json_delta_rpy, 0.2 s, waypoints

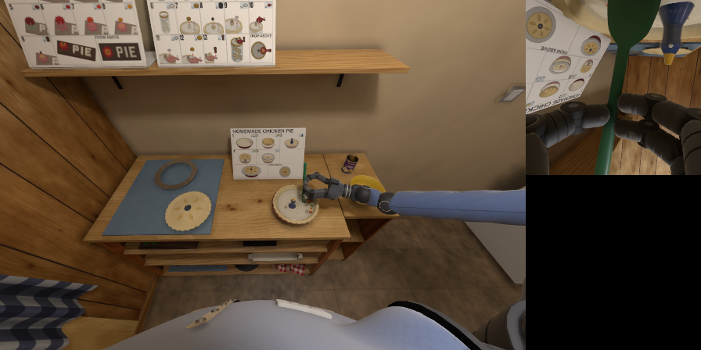R 672 -202 163, 35 93 -12, -94 35 0, 6, tips 0 -16 159, 15 13 160, -15 12 160. Base. Head 0 49. Camera 133 -9 836, 66 0 -75, 0 -100 -1

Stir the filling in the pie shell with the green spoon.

{"arm": {"position": {"x": 20.3, "y": 29.0, "z": -1.6}, "rotation": {"roll": -0.4, "pitch": -0.4, "yaw": -0.3}, "grip": 0.00, "thumb": {"thumb_x": 0.0, "thumb_y": 15.2, "thumb_z": -10.3}, "index": {"index_x": 0.0, "index_y": -14.1, "index_z": -8.0}, "middle": {"middle_x": 0.0, "middle_y": -11.7, "middle_z": -6.8}}, "head": {"pan": 0.0, "tilt": -0.1}}
